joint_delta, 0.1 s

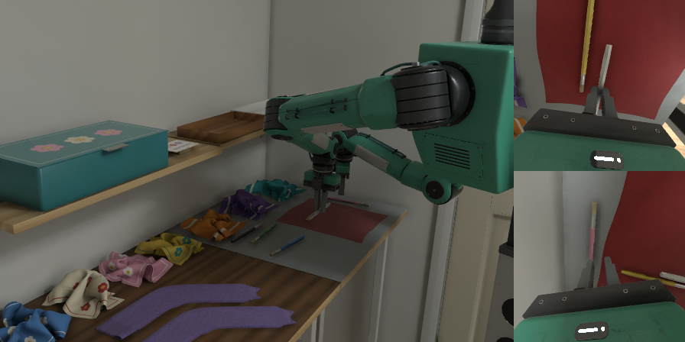R joints 29 1 -7 78 -4 -102 -35, 663 -244 57, 10 -14 -99, -63 76 -17, 21. L joints 75 3 -109 69 82 -67 0, 595 -60 50, 0 1 -100, -94 -33 0, 10. Torso joints 738. Base. Camera -526 1200 689, 72 -63 -30, -65 -76 3

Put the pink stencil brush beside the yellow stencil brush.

R503496515488479499551500 L489470507447504498477490 B500500500
